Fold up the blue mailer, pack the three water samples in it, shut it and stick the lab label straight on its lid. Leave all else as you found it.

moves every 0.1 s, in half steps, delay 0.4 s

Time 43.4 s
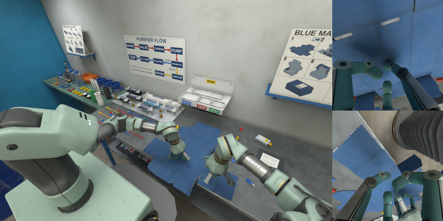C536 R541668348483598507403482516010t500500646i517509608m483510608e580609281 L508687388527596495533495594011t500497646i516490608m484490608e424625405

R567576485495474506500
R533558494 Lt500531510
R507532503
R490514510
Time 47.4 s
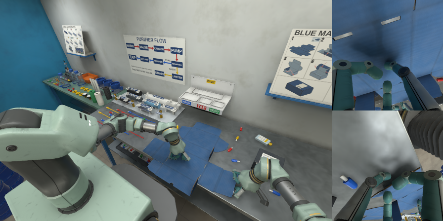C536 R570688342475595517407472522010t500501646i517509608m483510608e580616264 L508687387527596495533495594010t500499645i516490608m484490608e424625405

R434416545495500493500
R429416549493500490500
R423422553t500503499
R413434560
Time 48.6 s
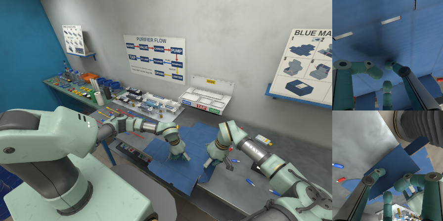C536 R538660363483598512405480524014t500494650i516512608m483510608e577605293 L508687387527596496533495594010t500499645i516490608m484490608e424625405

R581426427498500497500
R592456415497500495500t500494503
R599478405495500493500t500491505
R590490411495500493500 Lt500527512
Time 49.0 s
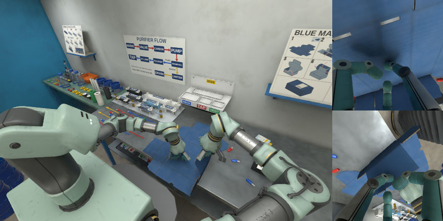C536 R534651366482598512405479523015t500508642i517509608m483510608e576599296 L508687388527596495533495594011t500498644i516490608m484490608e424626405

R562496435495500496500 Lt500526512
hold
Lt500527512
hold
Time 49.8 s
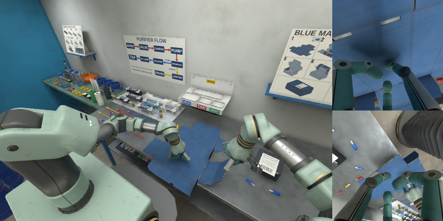C536 R555641346486598510404484523010t500501646i517509608m483510608e583591274 L508687388527596495533495594010t500498644i516490608m484490608e424626405

R504502502
R505502504
hold
hold
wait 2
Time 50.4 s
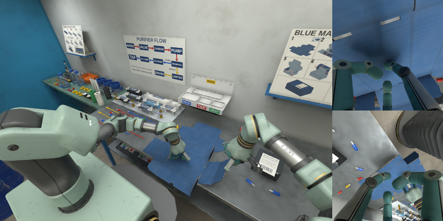C536 R556641346486599510404484523010t500501646i517509608m483510608e583591274 L508687388527596495533495594011t500498645i516490608m484490608e424626405

Rt500495502i501501504m499500504
Rt500475507i508505521m492505521
Rt500451508i529517537m471517537
Rt500433501i543525534m457525534
Rt500442494i546527518m454527518
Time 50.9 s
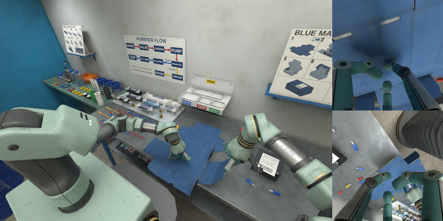C536 R556641346486599510404484523010t500501646i517509608m483510608e583591274 L508687388527596495533495594011t500498645i516490608m484490608e424626405

Rt500463492
Rt500483495i515509499m485509499
Rt500494498
Ri502501500
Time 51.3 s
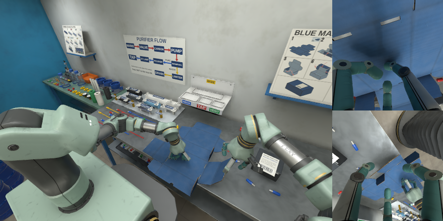C536 R556641346486599510404484523096t500444654i548528647m452528647e583591274 L508687388527596495533495594011t500498645i516490608m484490608e424626405

Rt500501499i512507493m503498500
Rt500503500i515509491m505497501
Rt500504500i515509490m505497501
Rt500505501i514508489m506496501
Rt500505501i512506490m506496501
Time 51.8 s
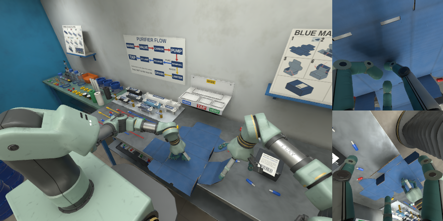C536 R556641346486599510404484523142t500419647i571541647m429541647e583591274 L508687388527596495533495594011t500498645i516490608m484490608e424626405

Rt500505501i511506490m506496501
Rt500504500m506497500
Rt500504500m506497500
Rt500503500m505497500
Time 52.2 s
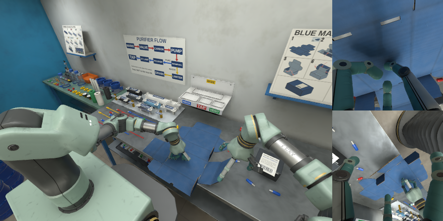C536 R556641346486599510404484523142t500423647i589552635m436537648e583591274 L508687388527596495533495594011t500498645i516490608m484490608e424626405

Rt500504500m505497499
Rt500504500m505497499
Rt500504500m505497499
Rt500504500m505497499
Rt500504500m504497499
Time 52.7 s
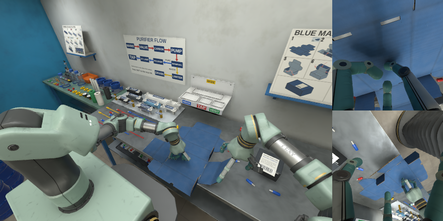C536 R556641346486599510404484523142t500429648i597556627m444532648e583591274 L508687388527596495533495594011t500498645i516490608m484490608e424626405

Rt500505499
R490500510497496499500t500505500 L495512493
R470504523489492498500t500505499 L494464495499498503500
R450506540482486498500t500506499 L482422502498490504500
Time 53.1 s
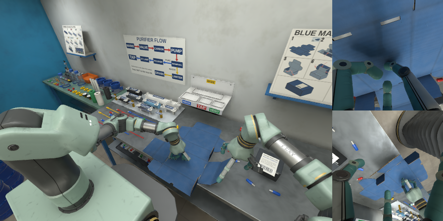C536 R556641346486599510404484523141t500435648i597556627m451529647e583591274 L508687388527596495533495594011t500498645i516490608m484490608e424626405

R436508549477484499500t500505499 L464390518496478505500
R429506552476484500500t500506499 L429386527491460508500t500492497
R425506549476482500500t500506499 L390412537487440514500t500480493
R425506549476482500500t500506498 L364442545485424517500t500479492
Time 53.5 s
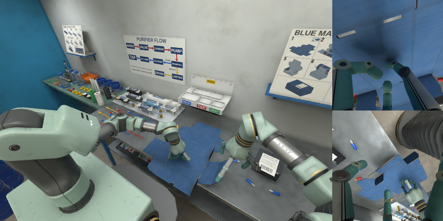C536 R554642348486599507404485522135t500441647i597556627m452527647e583591276 L508685387526596495533496594018t500512653i516490608m484490608e424625405

R426508551474482501500t500504499 L352460553485416520500t500486494
R423520558472486505500 L363476544485430520500
R416538565469490512500 L386490525485456520500
R411558569466496518500t500499500 L409502505483482517500
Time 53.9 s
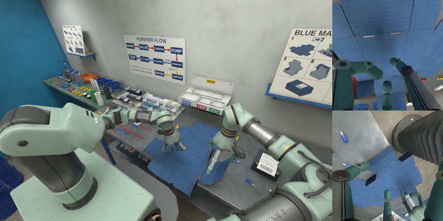C536 R546643355486599494402487516131t500448646i597556627m452527647e578589292 L500671391523597496516500599019t500514653i516490608m484490608e417616410

R410574570464498522500 L424508492481500515500
R420592557469500522500 L429510486480508514500
R437610539478500518500 L431510484482510512500
R461626517486500512500 L430512483482510512500
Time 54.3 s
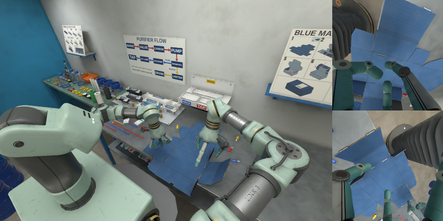C536 R532647365484596476401486509128t500451645i597556627m452527647e569588311 L476666398514599494476509597010t500500647i517490608m484490608e400613412

R480636499 L431512482482510512500
R494628492 L445508484484508511500
R499610488 L464504491
R492586491
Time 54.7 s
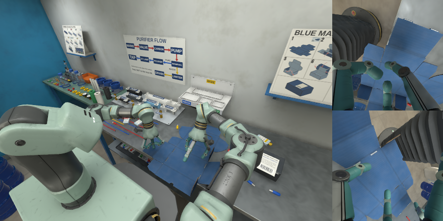C536 R520661373474588460404477512129t500450645i597556627m452527647e554597328 L465668396506598484478517596010t500500647i517490608m484490608e392612411

R475568493
R468548496
R472538490499500498500m496501501
Rt500505500m494501502
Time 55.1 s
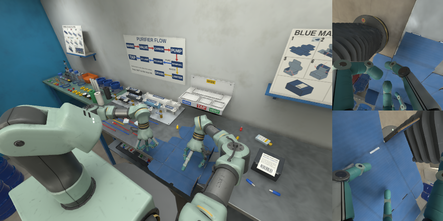C536 R518681373472586458404475512129t500450645i597556627m452527647e548610330 L457670394500597476481524595010t500500647i516490608m484490608e386612410

Rt500512500m492499502
R485534489t500514500m490497502 L501500502
Rm486493501
Rt500507500m485495501
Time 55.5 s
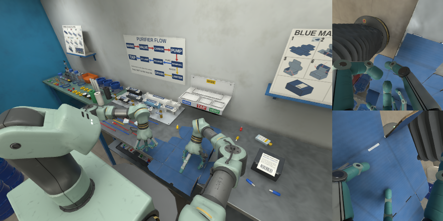C536 R516684373474588461404477514128t500446644i597556627m459527645e546613331 L456670394500597476481524595010t500500647i516490608m484490608e386612410

Rm483496501 L500508490506484498500
L499524477514454495500
L498554465518434490500
L498584462520426486500
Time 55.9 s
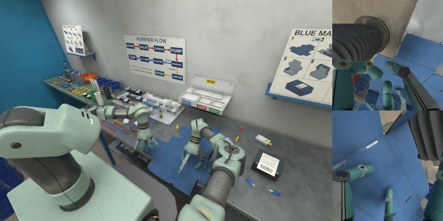C536 R515685374473588461404476513117t500458643i597556627m463526644e546614331 L456670394500597475481524595010t500500647i516490608m484490608e386612410

L500600468515440487500
L501596477509460492500
L507576485
L514552488
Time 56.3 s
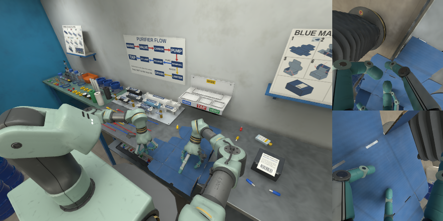C536 R515685374473588461404475512116t500460642i597556627m462526643e546614331 L456675391507598483461519590010t500500647i517490608m484490608e383615408

L523528484499498498500
L533508477495500493500
L536488475491500487500
L530468480488500479500
